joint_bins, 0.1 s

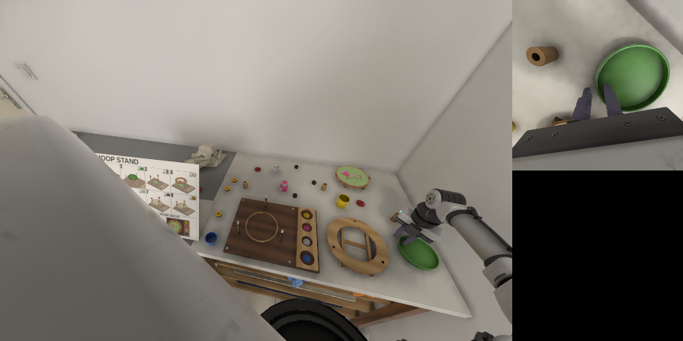R joints 56 89 -102 75 91 -78 37, 813 -202 22, 0 -2 -100, -31 -95 1, 24. Torso joints 654. Base. Camera 236 51 651, 58 45 -68, 61 -79 0

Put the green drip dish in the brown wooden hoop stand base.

128 128 128 128 128 128 128 55 128 128 128 128
